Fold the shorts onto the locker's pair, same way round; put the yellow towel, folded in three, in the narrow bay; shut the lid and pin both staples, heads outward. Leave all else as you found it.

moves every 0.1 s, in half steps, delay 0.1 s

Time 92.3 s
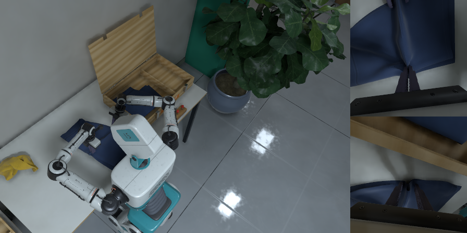C554 R452928513487594468589497454041e536866533 L420921467500600499582499442005e396840398

hold
R500508503501500502497
hold
R498510501502500499497
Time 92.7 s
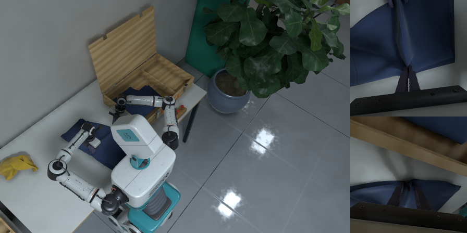C554 R452928513487594468589497455036e536866533 L420921467500600499582499442005e396840398

hold
R500508503501500502497
hold
R501510502501502502497
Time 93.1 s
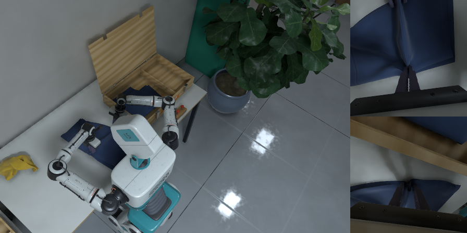C554 R452928513487594468589497455031e536866533 L420921467500600499582499442005e396840398

hold
R500510503500500500497
hold
R500510500502500499497
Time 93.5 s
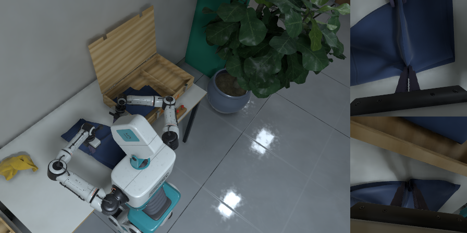C554 R452928513487594468589497454026e536866533 L420921467500600499582499442005e396840398

hold
R500510503501500502497
hold
R501510502501500502497
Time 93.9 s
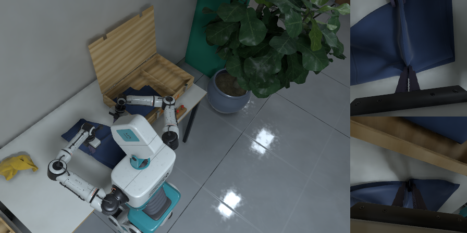C554 R452928513487594468589497454021e536866533 L420921467500600499582499442005e396840398

hold
R500510503502500499497
hold
R500510503500500500497
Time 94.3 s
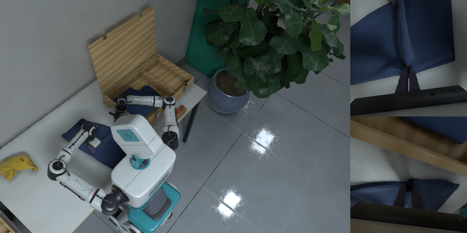C554 R452928513487594468589497454017e536866533 L420921467500600499582499442005e396840398

hold
R501510502501500502497
hold
R501510502502500499500
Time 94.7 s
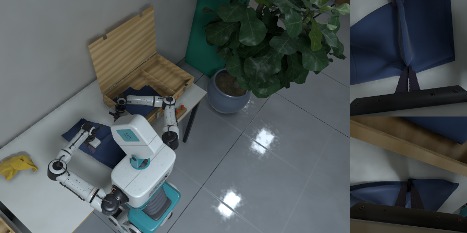C554 R452928513486594468589497454013e536866534 L420921467500600499582499442005e396840398

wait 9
R501512502
hold
R501510502
hold
hold
hold
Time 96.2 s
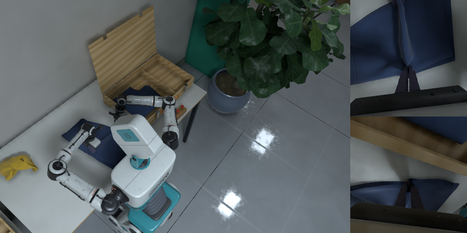C554 R452928513487594468589497454013e536866533 L420921467500600499582499442005e396840398

R501510502500500500493
R501510502500500500493
R501510502500500500493
hold
hold
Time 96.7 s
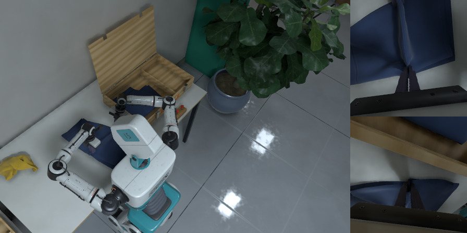C554 R452928513486594468589497454008e536866533 L420921467500600499582499442005e396840398

R503508500502500499500
hold
hold
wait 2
R503500500502500499500 L500494500
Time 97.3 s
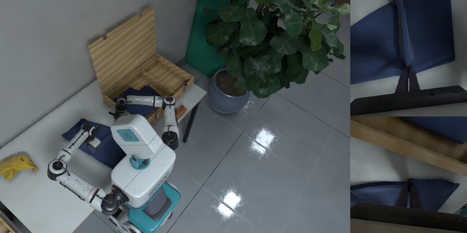C554 R452928513486594469589497454008e536866533 L420921467500600499582499442005e396840398

R503492500503502498500 L500488500
R503478500508502497500 L500480500
R500466500508502497500 L500476500
R500462500508504497500 L500474500
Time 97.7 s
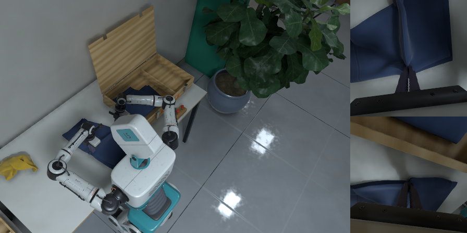C554 R452925513488595472588498453007e536865534 L420918468500600499582499442005e396839398

R500462500508504497500 L498474501e503480498
R500462500508504497500 L498472501
R500462500508504497500 L500472500
R500462500508502497500 L500474500
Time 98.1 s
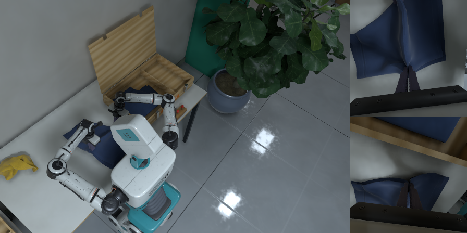C554 R452916513489597478586498450007e534861534 L420912468500600499582499442005e397835397

R500462500508502497500 L499474498
R500466500508504497500 L500476500
R500472500506504498500 L500480500
R501482502503502498500 L500486500
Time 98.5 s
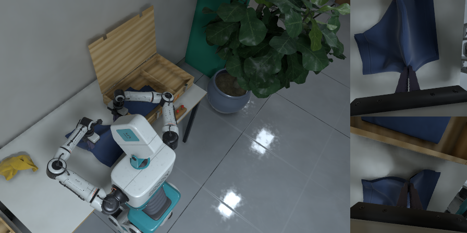C554 R452908513491598484585499448007e532857534 L420907468500600499582499442005e397833397

R500488500502500499500 L500492500
R500494500502500499500 L500496500
hold
hold
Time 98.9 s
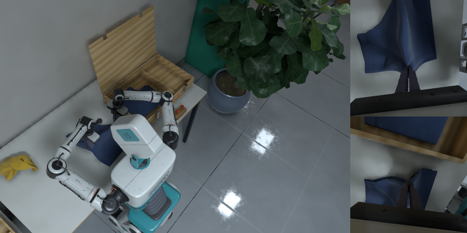C554 R452906513492599485585499447007e530856534 L420905468500600499582499442005e397832397

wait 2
R500486500504500502500 L500486500501500502500
R500468500507502502500 L500470500502500503500
R500448500509504505500 L500450497505500506500
R500438500512504506500 L499438498506500508500e507462487
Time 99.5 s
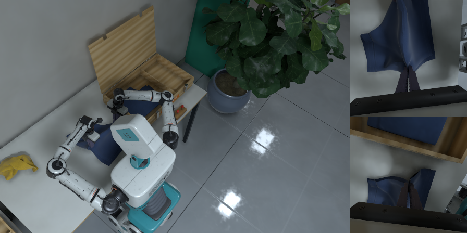C554 R452901513490599489584502446007e530853534 L420901468499600501582502442005e398829395

R500432500514504505500 L500434500506498508500e510458487
R500432500514504505500 L500434500506498508500e511462489
R500434500512504506500 L500434500506500508500e511466489
R498432501512504506500e496454495 L500434500506500508500e514464489
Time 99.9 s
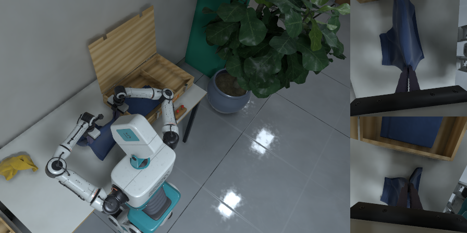C554 R452887513485599499582512444007e529846534 L420886468492600506582510443005e400820393

R498432501513504507500e502446493 L497434500507500512500
R497432500516502510500e509448493 L498432501512500516500
R497432502518502514500e515448490 L498432501514500517500
R495430504517502515500e514458492 L494432502513500520500
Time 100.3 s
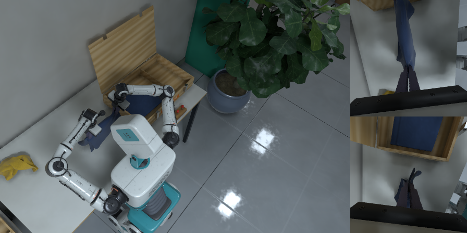C554 R452871513479597510580524444007e531834532 L420871468483598514580522445005e403812389

R494430505517500515500e511464491 L494432505515500519500
R492432506517500515500e513458487 L494432505515500519500
R494438505515502513500e513462487 L492440503514500517500
R495448504513502513500 L495448504511500514500
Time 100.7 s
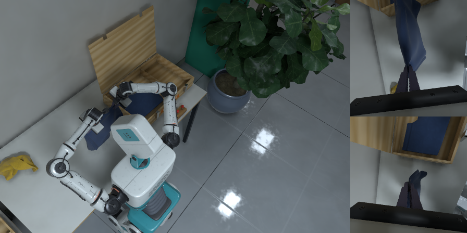C554 R450856515468592522576539448007e533826529 L418856469469592524576539448005e407804385

R495464504510500510500 L495462504507500512500
R497476505507500505500 L497476502503500508500
L498488501502500503500
R500496500501500502500
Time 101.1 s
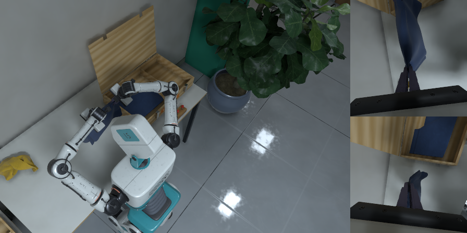C554 R449849515462588528573547450007e533823529 L418849469463588528573547450005e409802384

hold
hold
hold
hold
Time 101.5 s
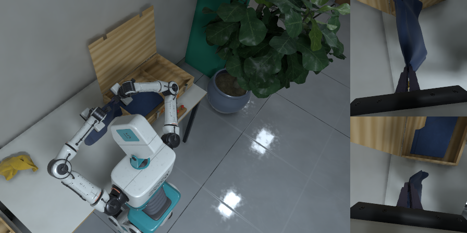C554 R449849515462588528573547450007e533824529 L418849469463588528573547450005e409802384

hold
hold
hold
R500492500e500492500 L500494500e500492500
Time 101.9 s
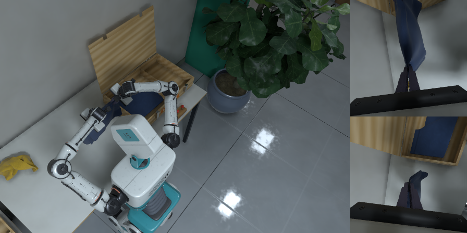C554 R449849515462588528573547450007e533824529 L417849469463588528573547450005e409802384

R500480500e500478500 L500480500e500480500
R500466500e500466500 L500464500e500466500
R500454500e497456500 L500452500e502458499
R500448500e496454498 L502448499e502454499
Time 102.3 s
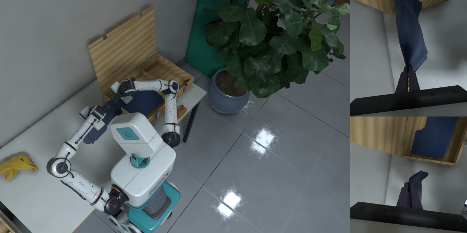C554 R449843515462588528573547450007e533817529 L417843470463588528573547450005e409795384

R500448500e499454498 L502450499e502456499
R500456500e499456498 L500456500e502458499
R500462500e500460500 L500460500e502460499
R500464500e500462500 L500462500e499462498
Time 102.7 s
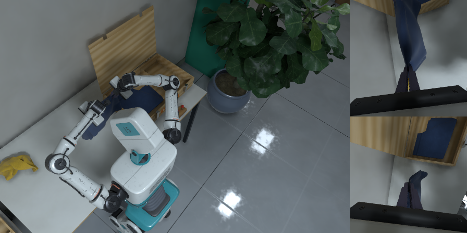C554 R449833515462588528573547450007e533807528 L417833469463588528573547450005e410786384

R500466500e501462502 L500466500e499462498
R500474500e502468503 L500476500e496464498
hold
R501498502 L499498498
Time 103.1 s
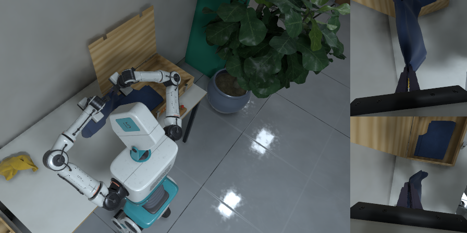C554 R449826515462588528573547450007e533801529 L418827470463588528573547450005e409780384

hold
hold
hold
hold
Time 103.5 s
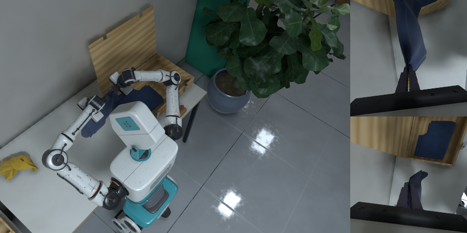C554 R449826515462588528573547450007e533801529 L417826469463588528573547450005e409779384

hold
hold
hold
hold
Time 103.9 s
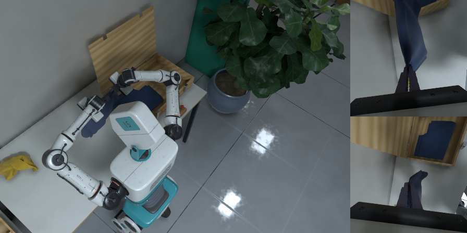C554 R449826515462588528573547450007e533801529 L417826469463588528573547450005e409779384

hold
hold
hold
hold
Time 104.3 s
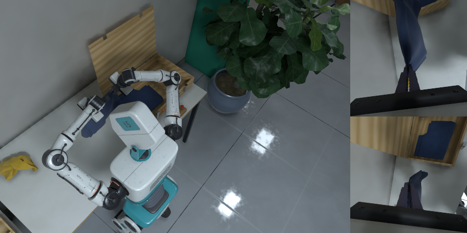C554 R449826515462588528573547450007e533801529 L417826469463588528573547450005e409779384

hold
hold
hold
hold
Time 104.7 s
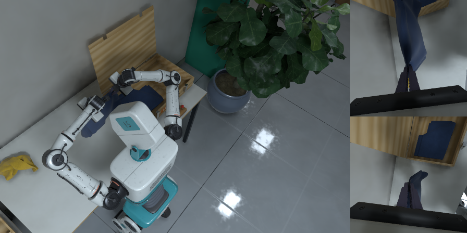C554 R449826515462588528573547450007e533801529 L417826469463588528573547450005e409779384

hold
hold
hold
hold
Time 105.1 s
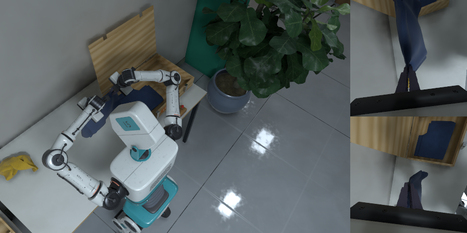C554 R449826515462588528573547450007e533801529 L417826469463588528573547450005e409779384

hold
hold
B498500499
B489500496
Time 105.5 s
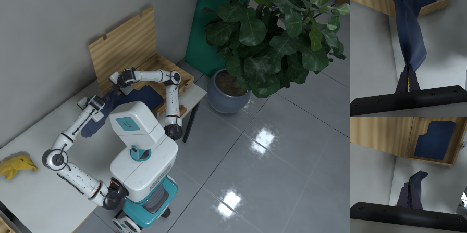C554 R449826515462588528573547450007e534801529 L417826469463588528573547450005e409779384

B476500491
B462501485
B451501481
B444501479
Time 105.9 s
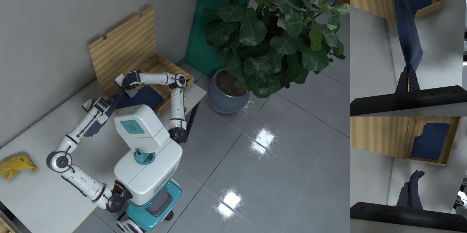C554 R463827510463588529571547448007e551801518 L429827465464589529571546447005e420779379

L502498499 B441501478
B442501477
B446501479
R500500500 B454501482
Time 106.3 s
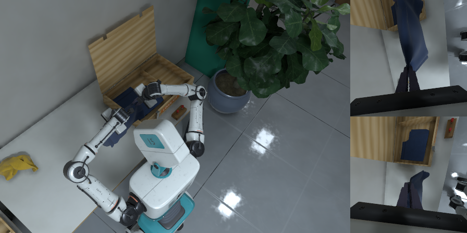C554 R491826496465588532567547443007e579801498 L454826453466588532567547443005e439779368

B465501486
B478500491
hold
B500500495
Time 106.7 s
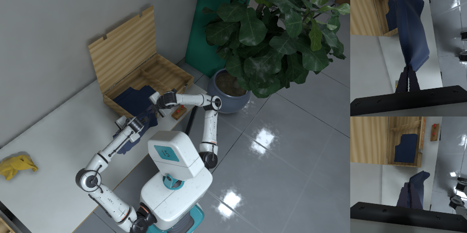C554 R505826487466588533565548441007e590801489 L467826446467588534565547440005e446779364

B501500487
B500500478
B500500469
R503498500 L503498500 B500500460
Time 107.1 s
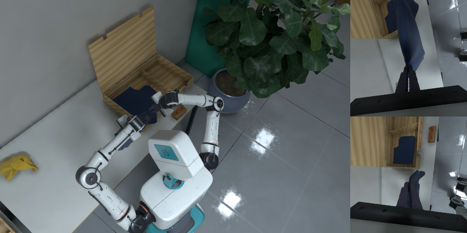C554 R510826490468588535562547437007e597801487 L470826451469588535562547437005e446779371

B499500452
B499500445
R504498499 L503498498 B500500439
B500500433
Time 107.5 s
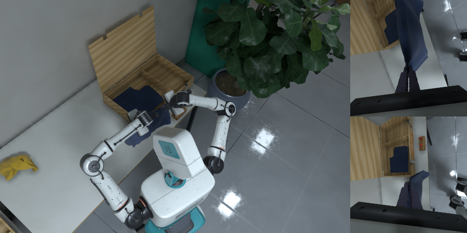C554 R530826494474588539552547429007e617801477 L485826462475588539552547428005e448779388

R501500502500502500500 L501500502 B500500429
B500500425
B500500423
B500500421
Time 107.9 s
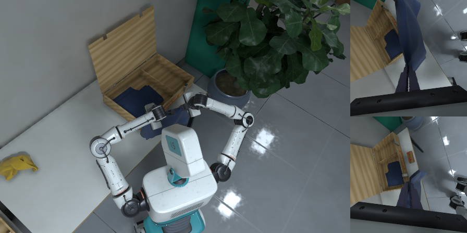C554 R560826496483588544534547419007e640801458 L508826475484588544534547419005e456779410

B500500421
B500500422
B500500423
B500500426
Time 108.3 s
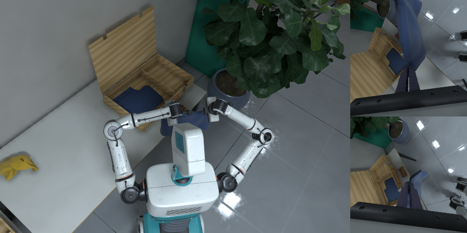C554 R591826489495588547513547413007e660801434 L535826481495588547513547413005e469779432

B500500430
B500500435
B500500440
B500500447
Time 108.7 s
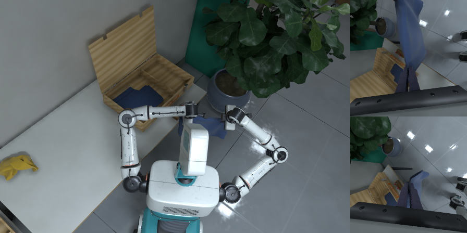C554 R613826479504588547496547412007e669801415 L557826482504588547497547412005e481779444

B500500455
R498500501 L497498500 B500500463
B500500471
B500500480
